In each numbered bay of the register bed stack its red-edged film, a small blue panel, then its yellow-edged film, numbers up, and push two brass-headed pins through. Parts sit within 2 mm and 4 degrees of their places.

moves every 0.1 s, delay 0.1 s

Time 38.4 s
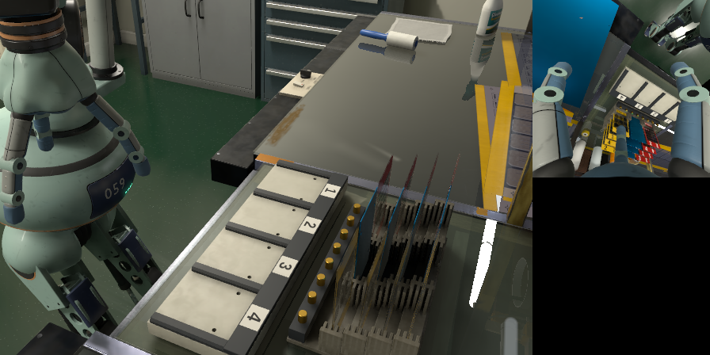C535 R444585368500600500538500592142t500418647i571541647m429541647e422490445

hold
B505500501
B516499504
B526498507
B528498508
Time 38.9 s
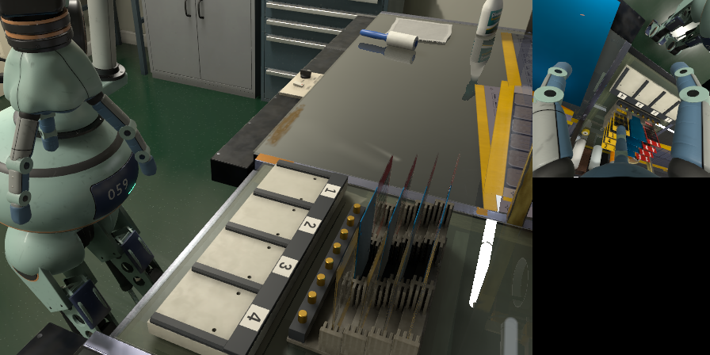C535 R450585366500600500537500593142t500418647i571541647m429541647e427490442

B518498505
hold
hold
hold
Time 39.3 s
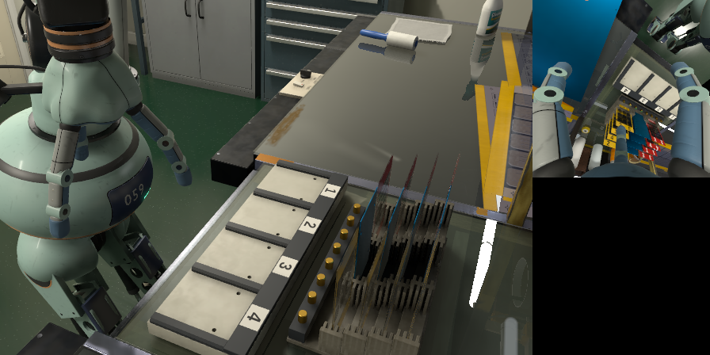C535 R454585364500600500536500593142t500418647i571541647m429541647e432490440

hold
hold
hold
hold
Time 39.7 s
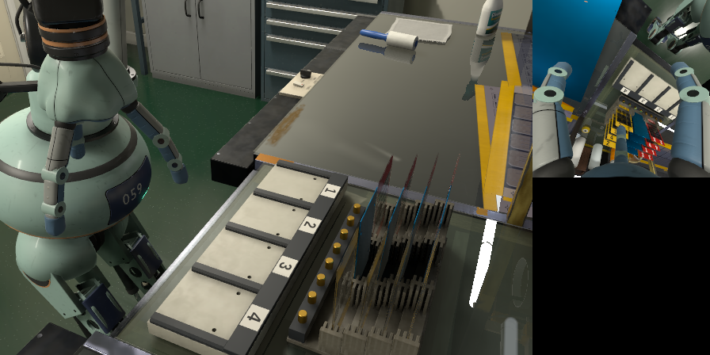C535 R455585364500600500536500593142t500418647i571541647m429541647e431490440

R509503507502504499500t500508500i493496500m507496500
R521506514505508499500t500512500i490494500m510494500
R532509521508512498500t500511500i490494500m510494500
R539511525510515498500t500509499i491495499m509495499
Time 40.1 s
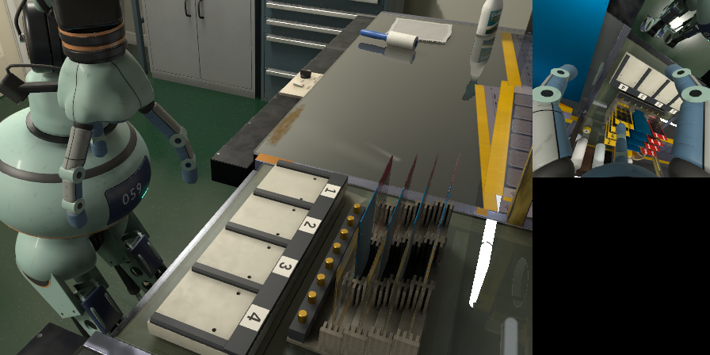C535 R463588370502600507546493588126t500429647i561535647m439535647e433490439

R542512528511517498500t500506500i491495500m509495500
R543513529511518498500t500505500i490495500m510495500
R544513530512518498500t500505500i490494500m510494500
R543512530512517499500t500507500i490494500m510494500
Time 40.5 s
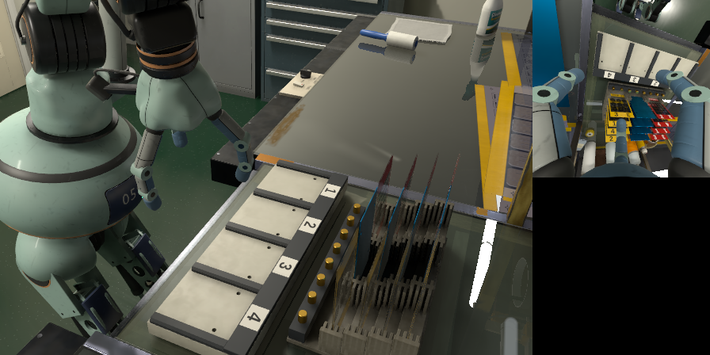C535 R482593382507597522567479571105t500436647i551529647m449529647e439493435

R543511530511518500500t500508500i490494500m510494500
R543512530511518500500t500508500i490494500m510494500
R544512530512518500500t500508500i490494500m510494500
R544512529512518500500t500508500i490494500m510494500
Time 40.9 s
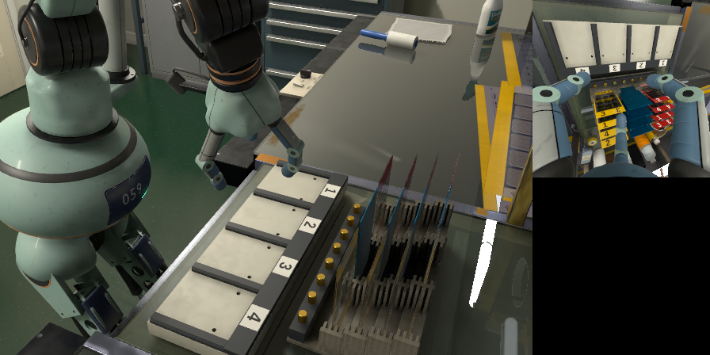C535 R504599397515592536585470543077t500447647i538522647m462522647e446496432

R543511529512518501500t500509500i489494500m511494500
R543511529512518501500t500511500i489494500m511494500
R543511529512519501500t500512500i489494500m511494500
R542512528512519502500t500512500i489494500m511494500
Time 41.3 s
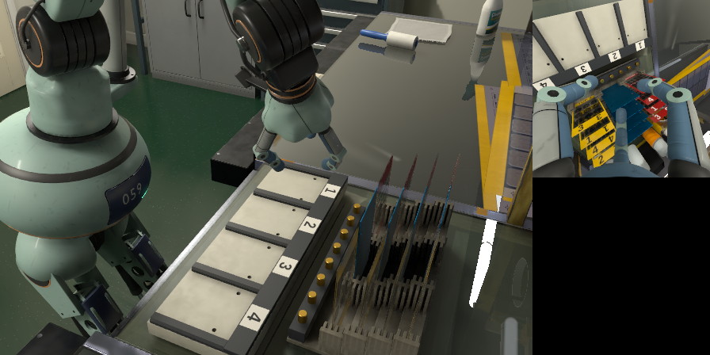C535 R523603410523585547594467513050t500460647i525515647m475515647e455501430

R541512528512519503500t500512500i495497500m505497500
R542512527512519503500t500513500i495497500m505497500
R540513526513520503500t500513500i496498500m504498500
R539514525513521504500t500503499i494496498m506496498
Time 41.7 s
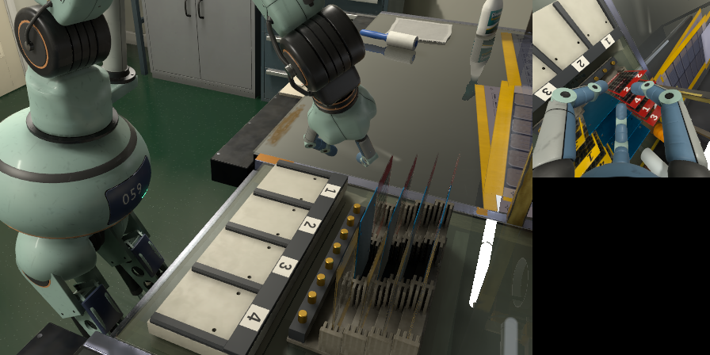C535 R539608421531579553595473484032t500474647i520512647m480512647e464507429

R535515521513521505500t500512494i481489490m519489490
R529516517512520505500t500505499i495497498m505497498
R521514510510517505500t500513496i489493494m511493494
R512510504507512504500t500497503i510506505m490506505
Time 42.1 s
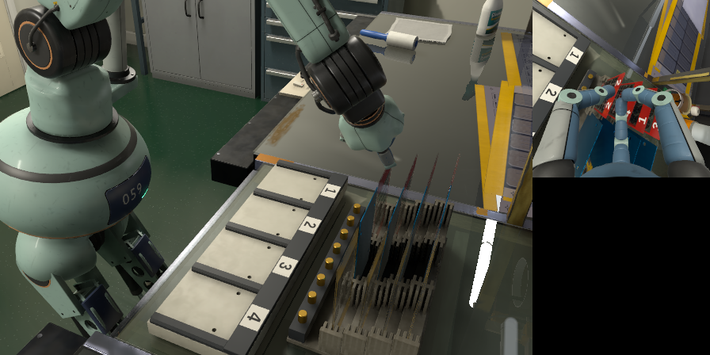C535 R552615429541572556587488452006t500485643i508504642m492504642e471513429

R505506501504506502500t500497502i509505504m491505504
R501502500501502500500
Rt500498501
hold
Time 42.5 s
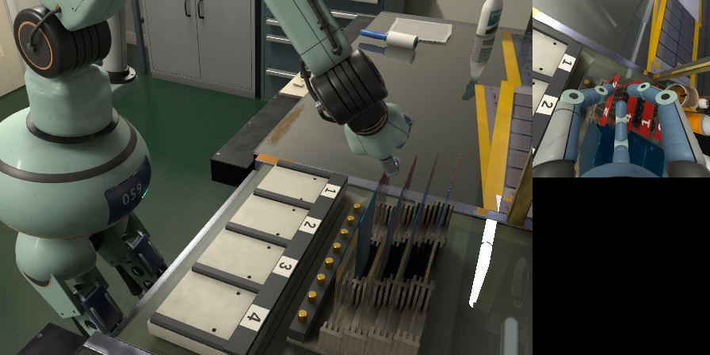C535 R553616429542571556585489449024t500480646i517510646m483510646e472514429

R500501499t500504500i496498500m504498500
R500510498500500499500i496498500m504498500
R501520496500499498500t500504500
R501522496t500504500i496498500m504498500
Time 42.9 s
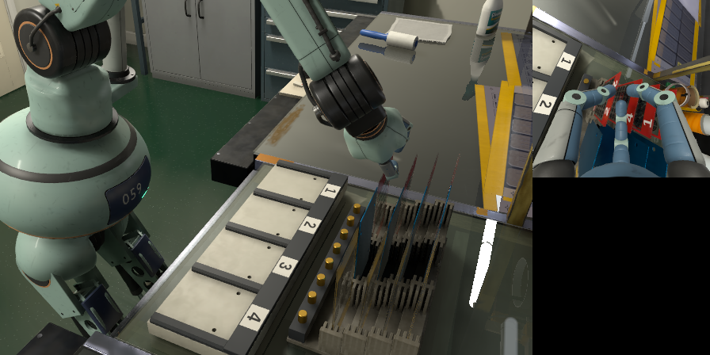C535 R553621428543570556586488450016t500484646i514508646m486508646e474516427

R501517498t500504500i496498500m504498500
R500511500t500504500i496498500m504498500
R500506500t500504500i496498500m504498500
R500503500t500504500i496497500m504498500
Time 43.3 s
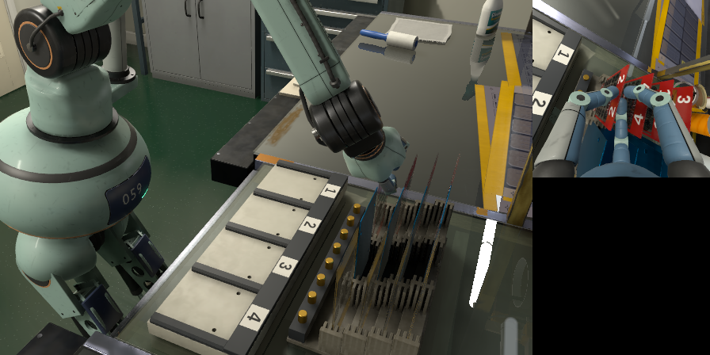C535 R553625428543570556586488450008t500488646i510506647m490506647e476519425

Rt500504500i496497500m504497500
Rt500499500i496497500m504497500
Ri495497500m505497500
Rt500504498i495497497m505497497
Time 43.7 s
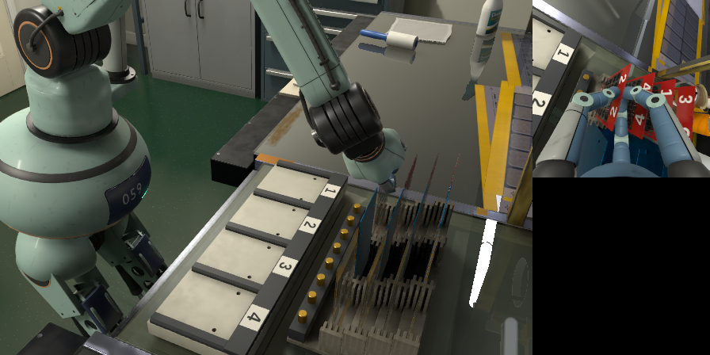C535 R553625427543570556586488450003t500488647i507504648m493504648e476519425

R500498500t500512495i487493491m512493491
R500489500500499502500t500518491i480489484m519489484
R500479500501497503500t500517490i480488484m520488484
R500470501502495504500t500517491
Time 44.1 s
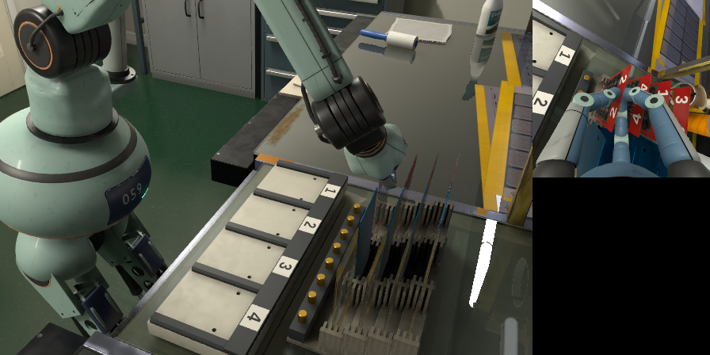C535 R553619428539571558587491452000t500492646i505504646m494504646e475518426

R499466503502493506500t500516491
R492473512499487511500
R482483520494480515500
R473493524487475518500
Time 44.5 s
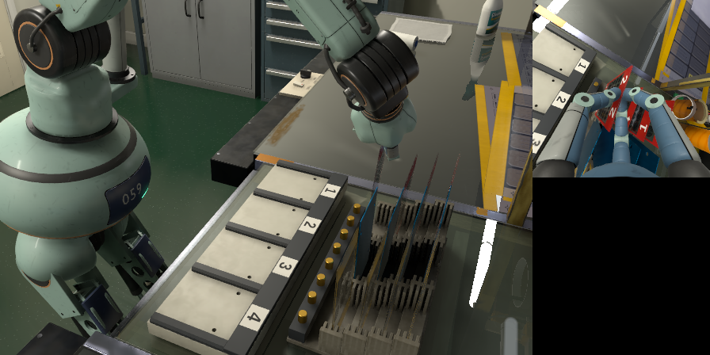C535 R549610432517577561595503469000t500492646i505504646m494504646e474515430

R466499524481472519500
R463505521477471518500
R462510519475471518500
R462514518474470517500
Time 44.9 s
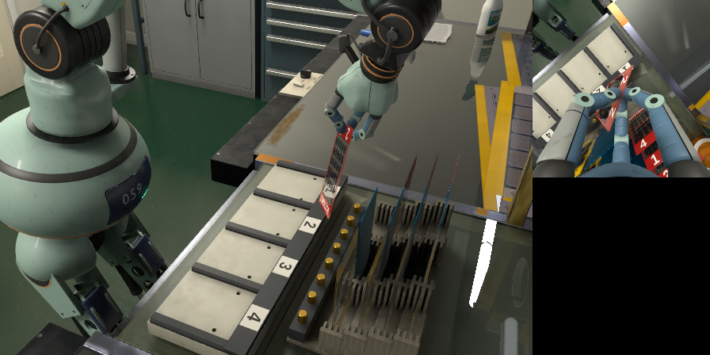C535 R532612440474591531596526505000t500492646i505504646m494504646e476512443

R462517516474469516500
R462519515475469516500
R461522515475469516500
R460524514475468516500
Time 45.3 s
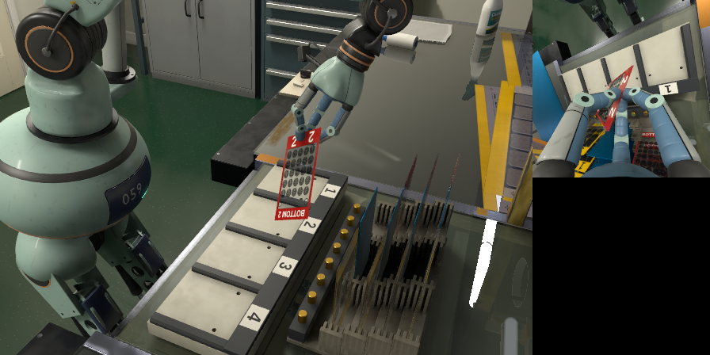C535 R515619445450584479578554530000t500492646i505504646m494504646e479512458

R460525513476468515500
R460526512476467515500
R461526511477466514500
R463525509478467514500
